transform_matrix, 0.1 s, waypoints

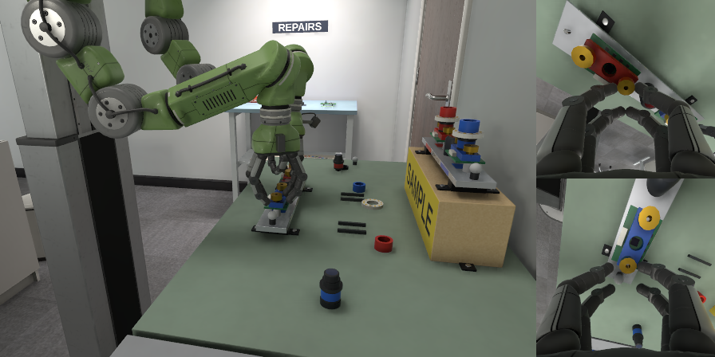R 445 -134 87, 0 -1 -100, 92 40 0, 32, tips 18 -24 147, 18 24 146, -18 24 146, -18 -24 147. L 424 41 85, -10 -7 -99, 61 -79 0, 22, tips 20 19 147, 18 -19 147, -18 -7 143, -18 8 143. Base. Camera 590 -826 366, -22 92 -33, 97 22 -2
right matrix: -0.398 0.917 0.004 0.445 0.917 0.398 -0.007 -0.134 -0.009 0.001 -1.000 0.087; gripper: 0.032; thumb: 0.018 -0.024 0.147; index: 0.018 0.024 0.146; middle: -0.018 0.024 0.146; ring: -0.018 -0.024 0.147
left matrix: 0.788 0.608 -0.100 0.424 0.603 -0.794 -0.075 0.041 -0.125 -0.001 -0.992 0.085; gripper: 0.022; thumb: 0.020 0.019 0.147; index: 0.018 -0.019 0.147; middle: -0.018 -0.007 0.143; ring: -0.018 0.008 0.143
base: 0.000 0.000 0.000

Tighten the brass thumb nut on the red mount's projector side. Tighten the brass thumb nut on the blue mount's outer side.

right matrix: -0.729 0.685 0.017 0.451 0.684 0.729 -0.017 -0.130 -0.024 -0.001 -1.000 0.088; gripper: 0.033; index: 0.018 0.024 0.147; middle: -0.018 0.023 0.146
left matrix: 0.784 0.613 -0.099 0.424 0.608 -0.790 -0.074 0.042 -0.124 -0.002 -0.992 0.085; gripper: 0.035; thumb: 0.019 0.026 0.146; index: 0.018 -0.026 0.146; middle: -0.018 -0.020 0.145; ring: -0.018 0.021 0.145
base: 0.001 0.000 0.001
